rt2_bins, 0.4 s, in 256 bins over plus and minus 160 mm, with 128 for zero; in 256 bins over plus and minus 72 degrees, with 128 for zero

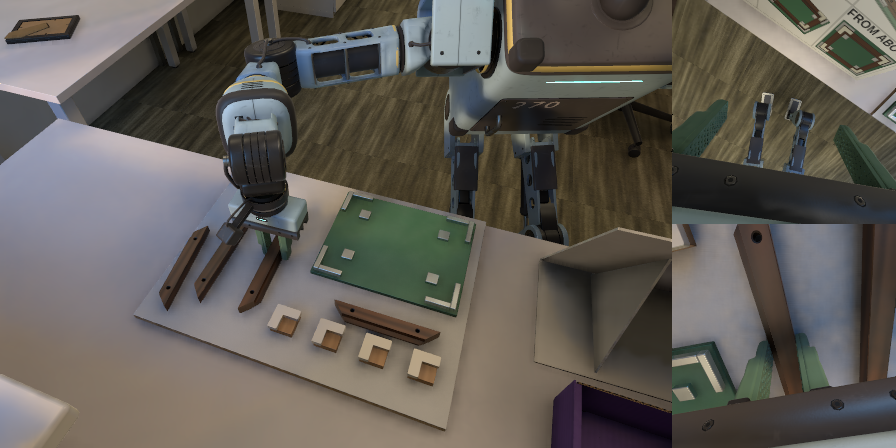R 444 -568 28, 0 0 -100, -31 -95 0, 25. L 427 67 256, 0 0 -100, 0 -100 0, 110. Base. Camera 887 -452 628, -64 -2 -77, -1 100 -2

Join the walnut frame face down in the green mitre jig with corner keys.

0 121 154 166 128 128 107 252 128 128 128 128 128 128 0 128 128 128
